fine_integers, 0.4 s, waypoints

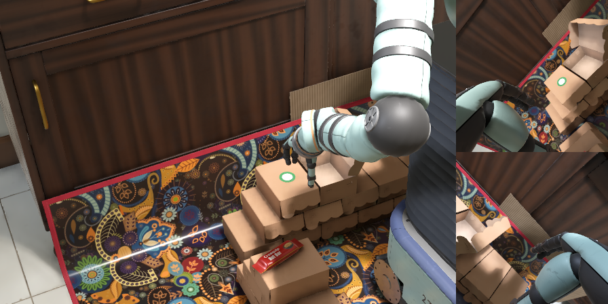R 339 20 414, 0 0 -100, 100 0 0, 81, tips 13 -10 103, 18 89 104, 3 90 105. L 261 363 389, 0 0 -100, -100 2 0, 69, tips 13 2 105, 18 -79 106, 4 -80 105. Camera -778 946 1397, 72 -29 -62, -41 -91 -5
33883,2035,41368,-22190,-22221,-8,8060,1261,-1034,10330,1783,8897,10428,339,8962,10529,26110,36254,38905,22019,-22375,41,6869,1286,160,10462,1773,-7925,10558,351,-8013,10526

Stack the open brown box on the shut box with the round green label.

33848,-2016,41278,-22207,-22211,27,8060,1258,-1031,10331,1784,8896,10429,337,8961,10529,30469,30158,33124,21482,-22881,25,3419,1281,-1801,10459,1770,-6126,10556,354,-6128,10531
